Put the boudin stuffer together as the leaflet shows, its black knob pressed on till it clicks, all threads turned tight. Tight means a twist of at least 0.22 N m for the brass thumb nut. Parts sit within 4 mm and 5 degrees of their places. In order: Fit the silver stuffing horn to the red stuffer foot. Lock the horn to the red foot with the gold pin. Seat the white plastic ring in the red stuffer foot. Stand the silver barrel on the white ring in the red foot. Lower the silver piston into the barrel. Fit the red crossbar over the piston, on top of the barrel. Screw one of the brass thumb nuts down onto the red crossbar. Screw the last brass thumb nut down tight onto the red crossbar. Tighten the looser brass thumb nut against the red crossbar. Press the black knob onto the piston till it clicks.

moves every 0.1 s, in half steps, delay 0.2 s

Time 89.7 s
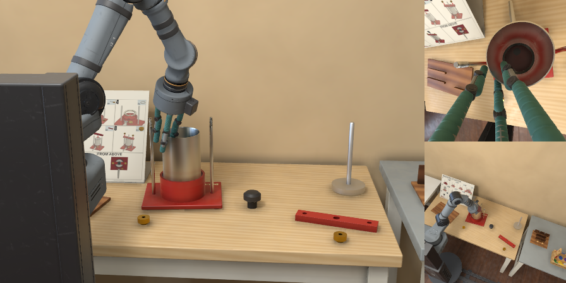C518 R465633659479590537586499551034e452520608

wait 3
R500502500500500498500
hold
hold
R500498500
R500488500
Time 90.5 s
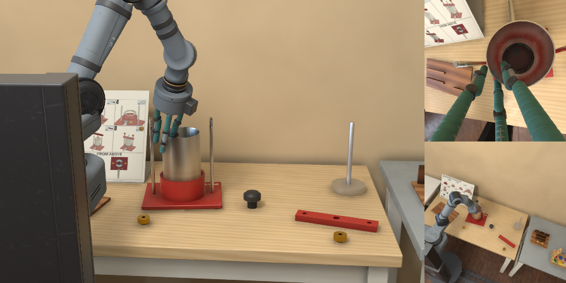C518 R465633659480591537586498551034e452520608

R500474500
R500450500
R500428500500500498500
R505418503500504492500
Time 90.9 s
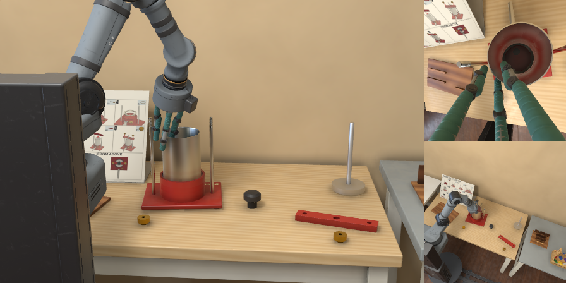C518 R465629659480591537586498551034e449517605

R508420511499506484500
R515432524498510470500
R523446534501512459500
R529460547502514459500
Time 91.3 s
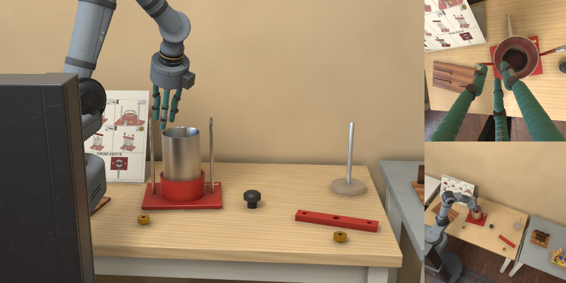C518 R466612660490592538587490548034e435512598

R535472555504512467500
R532484549504508479500
R523492536502506489500
R512496518
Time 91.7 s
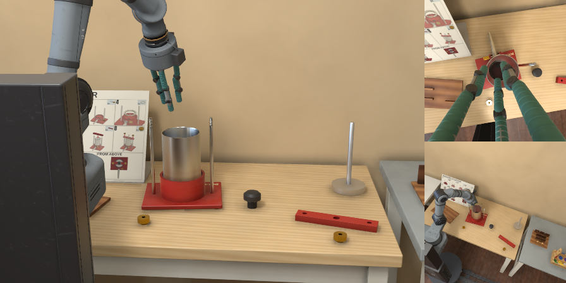C518 R472604670517590539585466540034e426512601

R503498504502500498500
hold
R500500500
hold
